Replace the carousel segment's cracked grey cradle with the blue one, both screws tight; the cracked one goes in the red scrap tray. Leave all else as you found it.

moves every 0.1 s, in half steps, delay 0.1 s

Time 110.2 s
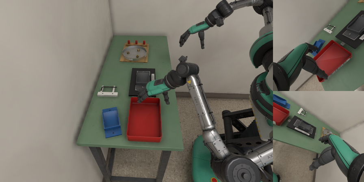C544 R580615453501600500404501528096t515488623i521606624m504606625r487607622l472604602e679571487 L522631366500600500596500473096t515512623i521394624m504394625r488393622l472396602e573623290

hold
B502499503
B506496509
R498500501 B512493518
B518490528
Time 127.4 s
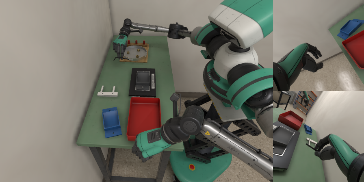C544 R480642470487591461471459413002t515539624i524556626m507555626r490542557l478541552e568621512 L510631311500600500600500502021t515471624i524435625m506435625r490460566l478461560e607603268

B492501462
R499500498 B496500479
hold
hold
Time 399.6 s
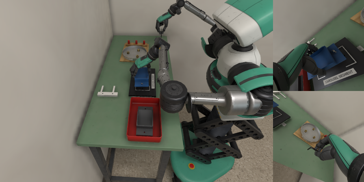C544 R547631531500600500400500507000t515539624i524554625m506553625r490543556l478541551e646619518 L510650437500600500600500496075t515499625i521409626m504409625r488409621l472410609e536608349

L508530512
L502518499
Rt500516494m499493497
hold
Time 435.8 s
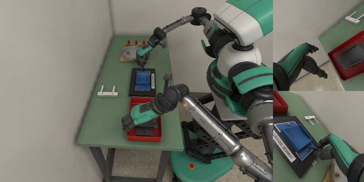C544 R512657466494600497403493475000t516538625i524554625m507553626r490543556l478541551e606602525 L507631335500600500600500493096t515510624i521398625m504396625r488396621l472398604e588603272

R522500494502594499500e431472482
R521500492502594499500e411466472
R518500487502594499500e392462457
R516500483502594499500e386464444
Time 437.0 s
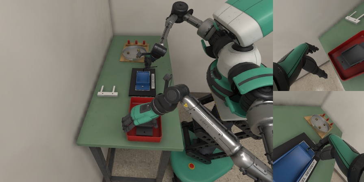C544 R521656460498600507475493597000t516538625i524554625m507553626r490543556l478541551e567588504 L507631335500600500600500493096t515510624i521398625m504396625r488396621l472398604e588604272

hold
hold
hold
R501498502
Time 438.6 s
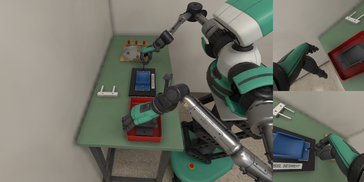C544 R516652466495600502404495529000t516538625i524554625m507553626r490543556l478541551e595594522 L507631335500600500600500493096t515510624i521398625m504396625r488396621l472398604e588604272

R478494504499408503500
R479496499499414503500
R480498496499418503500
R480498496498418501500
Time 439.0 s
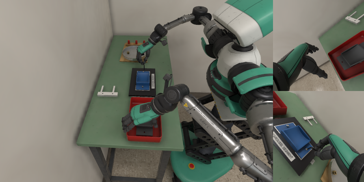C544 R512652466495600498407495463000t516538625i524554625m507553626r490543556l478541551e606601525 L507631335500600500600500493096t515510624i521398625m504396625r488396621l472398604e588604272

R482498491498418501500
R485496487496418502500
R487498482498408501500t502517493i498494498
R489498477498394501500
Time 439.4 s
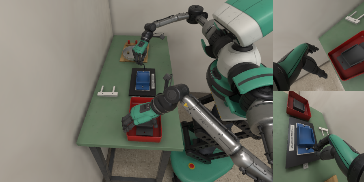C544 R509652464497600495446494416000t516538625i524554625m507553626r490543556l478541551e599598524 L507631335500600500600500493096t515510624i521398625m504396625r488396621l472398604e588604272

R495500471498386501500
R501500470500384500500
R508500471500384500500t501515494i498492497
R514500473500382500500e405500424
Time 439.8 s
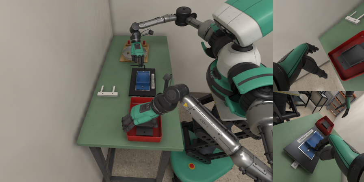C544 R508652459502600493527493404000t516539624i524555626m507553626r490543556l478541551e577598514 L506631335500600500600500493096t515510624i521398625m504396625r488396621l472398604e588604272

R520502477502382499500e417490420
R524500482503384501500e436486429
R523498487503402501500e459490447
R519500493504430500500e474490464
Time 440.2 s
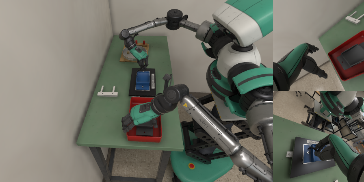C544 R512652454506600496590493457000t516539624i524555626m507552626r490543556l478541551e560596499 L506631335500600500600500493096t515510624i521398625m504396625r488396621l472398604e588604272

R513500498504458498500
hold
hold
hold
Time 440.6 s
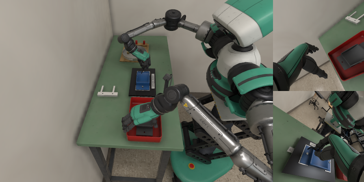C544 R514652454508600499598492481000t516539624i524555626m507552626r490543556l478541551e557595494 L507631335500600500600500493096t515510624i521398625m504396625r488396621l472398604e588604272

hold
Rt500516494m499492495
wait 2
R500490500500506500500
R500482500498518501500
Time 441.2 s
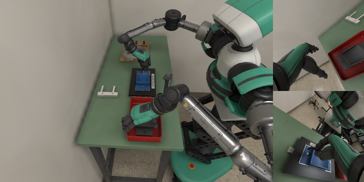C544 R514652454508600499598492481000t516539624i524555626m507553625r490543556l478541551e557595494 L507631335500600500600500493096t515510624i521398625m504396625r488396621l472398604e588604272

R499482498497548499500
R498488496499578498500e534498543
R497494495499596498500e553498559
R497496495498604501500
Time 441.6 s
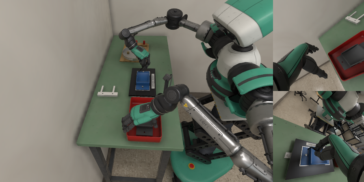C544 R514649453507600496586492450000t516539624i524555626m507553625r490543556l478541551e561595499 L507631335500600500600500493096t515510624i521398625m504396625r488396621l472398604e588604272

R497496495498606501500e579504571
R497498495498606501500
R497498495497606499500e591504560
R499498494497606499500
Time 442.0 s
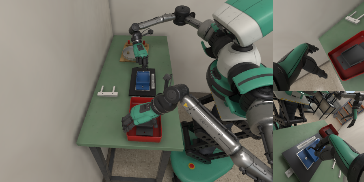C544 R513649452502600494526493404000t516539624i524555626m507553625r490543556l478541551e576596513 L507631335500600500600500493096t515510624i521398625m504396625r488396621l472398604e588604272

R498498492498600501500e579498539
R498498492499592503500e564498527
R498498492499586503500e549496514
R498500492498580501500
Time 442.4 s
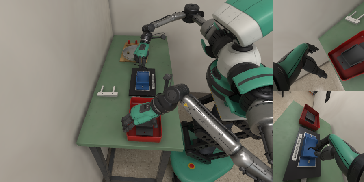C544 R512649450497600494455493411000t516539624i524555626m507553625r490543556l478541551e592595521 L507631335500600500600500493096t515510624i521398625m504396625r488396621l472398604e588604272

R498498492498576501500
R497498493498578501500
R497498493501580502500e480500496
R497500493501584502500e457496485
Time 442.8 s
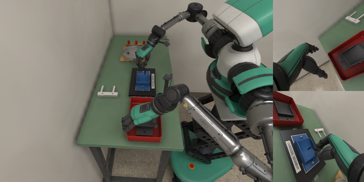C544 R511649449494600496413493451000t516539624i524555626m507553625r490543556l478541551e596594522 L507631335500600500600500493096t515510624i521398625m504396625r488396621l472398604e588604272

R496500491500592500500t499515494m498492496e435474471
R495498489500598500500e411456450
R495498489503602501500
R493498490502606499500m500493497
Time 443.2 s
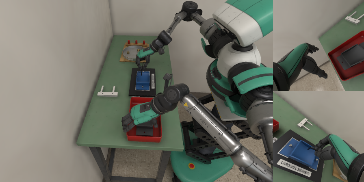C544 R510649447493600500402493516000t515539624i524554626m506553625r490543556l478541551e583590516 L507631335500600500600500493096t515510624i521398625m504396625r488396621l472398604e588604272

R494500492502606499500e399478407
R496502491502606499500e414480404
R497502490503604496500e431460394
R497506490503598496500e449446391
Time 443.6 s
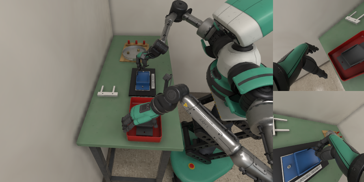C544 R509648446494600505442492581000t515539624i524554626m506553626r490543556l478541551e563585498 L506631335500600500600500493096t515510624i521398625m504396625r488396621l472398604e588603272

R496516491502580499500e465464415
R497528495502556499500e476488441
R500532500501528497500e485498465
R501526502499508498500e493502486
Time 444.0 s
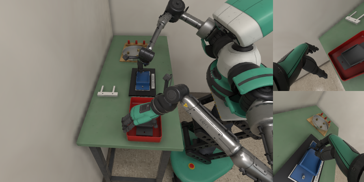C544 R508652444499600509497491600000t515539624i524554626m506553626r490543556l478541551e554577480 L506631335500600500600500493096t515510624i521398625m504396625r488396621l472398604e588604272

R500512500e498500496
Re499500498
hold
hold
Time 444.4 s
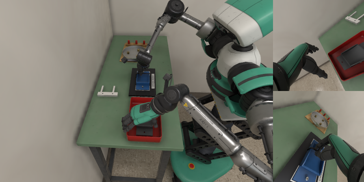C544 R508656445500600508500492600000t515539624i524554626m506553626r490543556l478541551e553578479 L507631335500600500600500493096t515510624i521398625m504396625r488396621l472398604e588604272

Rt501515495m499491495
hold
hold
R501502502
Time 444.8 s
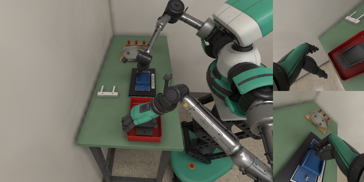C544 R508656445500600508500492600000t515538624i524554626m506553625r490543556l478541551e553578479 L507631335500600500600500493096t515510624i521398625m504396625r488396621l472398604e588604272

R499504503
R499508503
R499510503
R499510503
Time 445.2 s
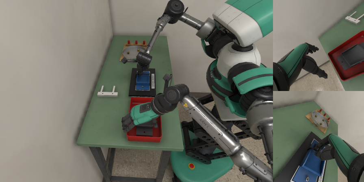C544 R508657445500600508500492600000t515538624i524554626m506553625r490543556l478541551e553578479 L507631335500600500600500493096t515510624i521398625m504396625r488396621l472398604e588604272

R499506503
hold
Rm500493496
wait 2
Rt501508498i499496499m499496499
Rt500499500i500499500m499500500
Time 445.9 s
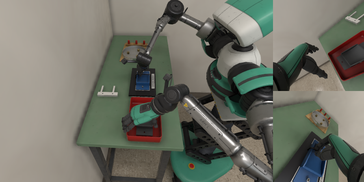C544 R508658445500600508500492600000t515538624i524554626m507553625r490543556l478541551e553579479 L507631335500600500600500493096t515510624i521398625m504396625r488396621l472398604e588604272

Ri500501500m499501500
Rt500498500i500502500m500502500
Rt500499500i500503500m500502500
Rt500498500i500503500m500503500
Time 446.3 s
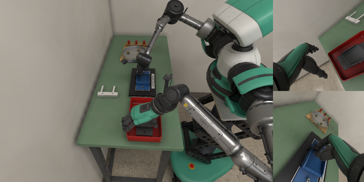C544 R508658445500600508500492600004t515536625i524556626m506555626r490543556l478541551e553579479 L507631335500600500600500493096t515510624i521398625m504396625r488396621l472398604e588604272

Rt500492500i500508500m500509500r500498504l500499503
Rt500493500i500508500m500509500r500499503
Rr500498507l501498506
Rr500500504
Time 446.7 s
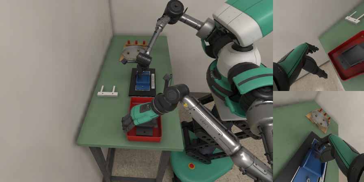C544 R508658445500600508500492600019t515530625i524563626m506563626r490542559l478540553e553579479 L507631335500600500600500493096t515510624i521398625m504396625r488396621l472398604e588604272

Rr500500504l501500503
Rr500500502l500500502
Rr500500502
Rl500500502
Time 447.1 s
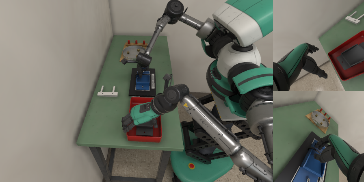C544 R508658445500600508500492600021t515529625i524565626m506565626r490541564l478539558e553579479 L507631335500600500600500493096t515510624i521398625m504396625r488396621l472398604e588604272

Rr500500502
Rl501500501
Rr500499501
R500494500496502502500
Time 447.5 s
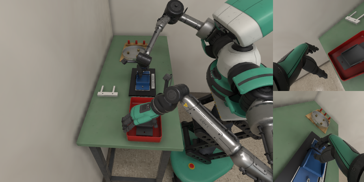C544 R508658445500600508500492600021t515529625i524565626m506565626r490541566l478539559e553579479 L507631335500600500600500493096t515510624i521398625m504396625r488396621l472398604e588604272

R499486503491506504500
R499480503487508506500
R501484502489506505500
R501490502495504503500
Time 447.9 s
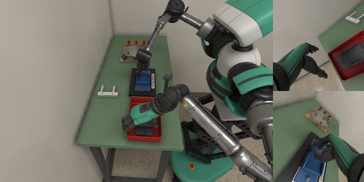C544 R508655445497600502504498600021t515528625i524565626m506565626r490540566l479539559e555578482 L507631335500600500600500493096t515510624i521398625m504396625r488396621l472398604e588604272

hold
hold
hold
hold
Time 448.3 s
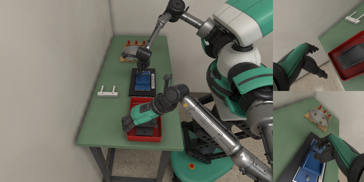C544 R508655446496600500506500600021t515528625i524565626m506565626r490540566l479539559e555578483 L507631335500600500600500493096t515510624i521398625m504396625r488396621l472398604e588604272

hold
hold
hold
hold
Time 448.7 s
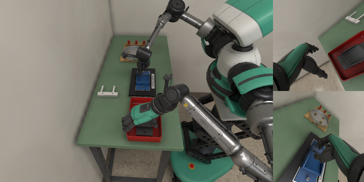C544 R508655446496600501506500600021t515528625i524565626m506565626r490540566l479539559e555578483 L507631335500600500600500493096t515510624i521398625m504396625r488396621l472398604e588604272

R500502500500502500500t500502500i500497500m500498500
R500506500500504500500t500504499i500497499m500498499
R502510499500506500500t501511497i499494498m500495498r500500499l500500499
R501512497500508500500t500503499i500498499m500499499r500500501l500500501
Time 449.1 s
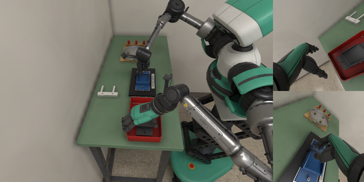C544 R508656446497600501508500600017t515531624i524562625m506563625r490540566l479539559e555578483 L507631335500600500600500493096t515510624i521398625m504396625r488396621l472398604e588604272

R499510498t501507498i499496499m500496499r500500499l500500499
R500506500498504501500t501511496i499494498m500494498r500500497l500500497
Rt502515495i499492498m500493497r500500497l501500497
R502500499500500500500t499494503i501503502m500502502r500500501l500500501
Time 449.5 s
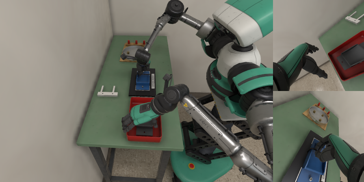C544 R508658445496600500512500599002t516541621i523557624m506558623r490540564l478539557e554579482 L507631335500600500600500493096t515510624i521398625m504396625r488396621l472398604e588604272

Rt499493502i501503501m500502501
R500500500t499498501i500501500m500500501r500501500l500500501
Rt500496501i500502500m500501501r500500501l500500501
Rt500497501
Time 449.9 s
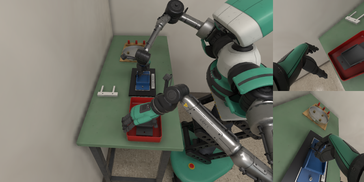C544 R508658445496600500511500599008t515536623i523559625m506559624r490541565l478539559e554580482 L507631335500600500600500493096t515510624i521398625m504396625r488396621l472398604e588604272

hold
hold
hold
hold
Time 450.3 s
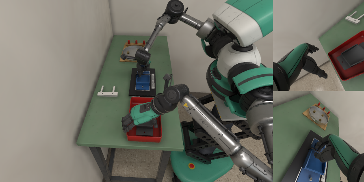C544 R508658445496600500511500599012t515533624i523561625m506560626r490540566l478539559e554580482 L507631335500600500600500493096t515510624i521398625m504396625r488396621l472398604e588604272

hold
Rt500505500i500496500m500495500
hold
Rt500505500i500496500m500494499
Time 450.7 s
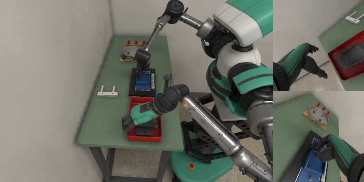C544 R508658445496600500511500599009t515535624i524559625m506558626r490540566l478539559e554580482 L507631335500600500600500493096t515510624i521398625m504396625r488396621l472398604e588604272

Rt500505500i500496500m500494499
Rt500501500i500496500m500499500
Rt500499500i500495500
Rt500504499i500499500m500498499
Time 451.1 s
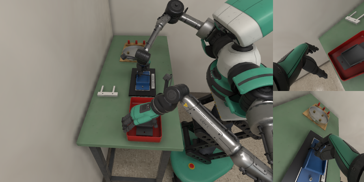C544 R508658445496600500511500599003t515537625i524556626m506555626r490540566l478539559e554580482 L507631335500600500600500493096t515510624i521398625m504396625r488396621l472398604e588604272

Rr500500498l501500498
Rt500506498
Rt500505499r500500497
Ri499499499l500501499
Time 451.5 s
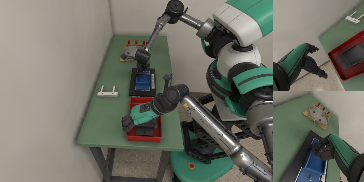C544 R508658445496600500511500599002t515538625i524556626m506555626r490540564l479539558e554580482 L507631335500600500600500493096t515510624i521398625m504396625r488396621l472398604e588604272

Ri499498499
hold
Rt500505498m500497499r500501499l500500499
hold
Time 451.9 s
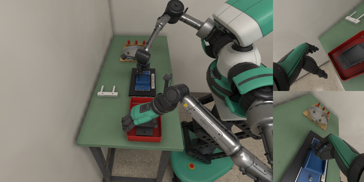C544 R508658445496600500511500599002t515538625i523556625m506555626r490540563l479540557e554580482 L507631335500600500600500493096t515510624i521398625m504396625r488396621l472398604e588604272

Rr500501498l500500498
hold
hold
hold
R500496500t501507498i500497499m500496498
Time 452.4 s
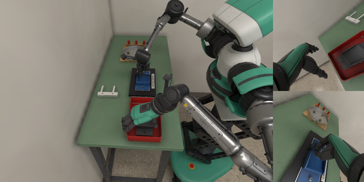C544 R508658445496600500511500599002t515538624i523556625m506554626r490541561l478540555e554580482 L507631335500600500600500493096t515510624i521398625m504396625r488396621l472398604e588604272

R500490500t501509497i500496498m499495497r500500498l501501499
R500482500r500501497l501501498
R503478501
R503484501t501509497i499496499m500495498r500501497l500501498
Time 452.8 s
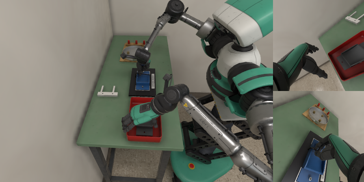C544 R508656445496600500511500599001t515539624i524555625m506554625r490542559l479541554e555579482 L507631335500600500600500493096t515510624i521398625m504396625r488396621l472398604e588604272

Rl500500498
hold
hold
R500480500t501513496i498494498m499493497e505486497
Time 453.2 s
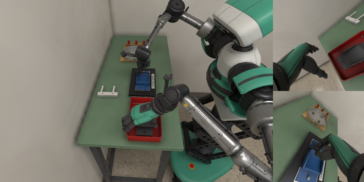C544 R508654445496600500511500599001t516539624i524555625m506554625r490542557l479541552e555578483 L507631335500600500600500493096t515510624i521398625m504396625r488396621l472398604e588604272

R500464500t501516494i498493497m499492496l500501500e510476497
R500472500r499501499e506486499
R500488500i499492497
hold
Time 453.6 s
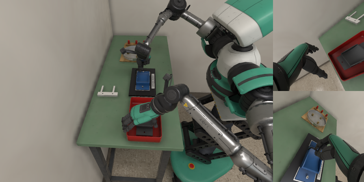C544 R508649445496600500511500599000t515539624i523555625m506554625r490543556l478542551e556575482 L507631335500600500600500493096t515510624i521398625m504396625r488396621l472398604e588604272

hold
R499496503501480497500
R500494504499456494500
R502494508500430496500
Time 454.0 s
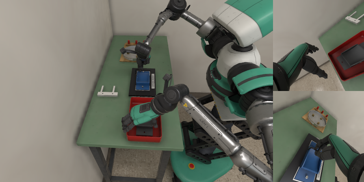C544 R507649446497600500506500600000t515539624i524555625m506554625r490543556l478542551e557575483 L506631335500600500600500493096t515510624i521398625m504396625r488396621l472398604e588604272

R503496510502410499500e543486557
R503498512501398502500e556492569
R503498512501396502500e566504581
R503498512501396502500e573520587
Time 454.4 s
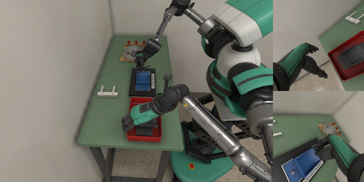C544 R508648448500600500438500578000t515539624i524555625m506554625r490543556l478542551e569573499 L507631335500600500600500493096t515510624i521398625m504396625r488396621l472398604e588604272

R503500512500396500500e578540587
R503500512500396500500e582564587
R504500513499396503500e581568572
R502498513499402503500e569552551
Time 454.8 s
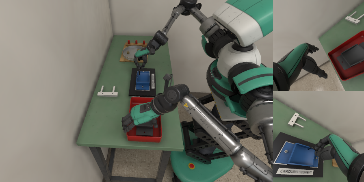C544 R509648449501600501402501522000t515539624i524555625m506554625r490543556l478542551e581581513 L507631335500600500600500493096t515510624i521398625m504396625r488396621l472398604e588604272

R501496511499410503500e551538533
R501498511498414501500e532532520
R503500510497416499500
R501500511498416501500
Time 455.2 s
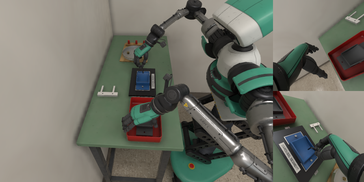C544 R509648452500600501411500454000t515539624i524555625m506554625r490543556l478542551e592590520 L507631335500600500600500493096t515510624i521398625m504396625r488396621l472398604e588604272

R501500511500414500500
R501500511499414498500
R502498508499408498500
R502500508499400498500e436500469
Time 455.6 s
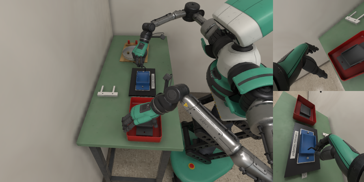C544 R510648454499600501456501410000t515539624i524555625m506554625r490543556l478542551e589593520 L507631335500600500600500493096t515510624i521398625m504396625r488396621l472398604e588604272

R502500508499396498500e426494458
R503500510499394498500e423500451
R505502506500394500500e425500445
R510506502500394500500e430502443
